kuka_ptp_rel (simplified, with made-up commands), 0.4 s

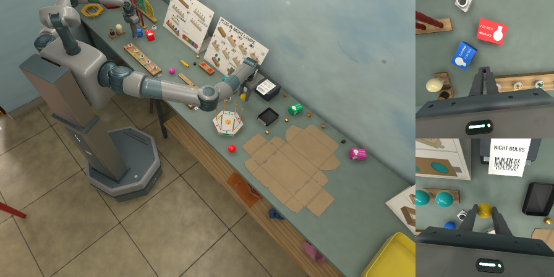R joints 73 77 -76 70 -92 86 16, 523 -731 64, 0 0 -100, -41 -91 0, 43. L joints 95 33 -106 87 94 -77 36, 674 201 65, 0 0 -100, -29 -96 0, 8. Torso joints 642. Base. Camera -550 -1046 1364, 46 24 -85, 48 -88 1

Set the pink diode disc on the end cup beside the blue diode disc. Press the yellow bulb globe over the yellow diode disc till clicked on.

R: GRIP(32.7)
L: PTP_REL {A1 1.54, A2 -3.95, A3 0.21, A4 7.93, A5 -0.14, A6 0.02, A7 11.70}
L: GRIP(0.4)
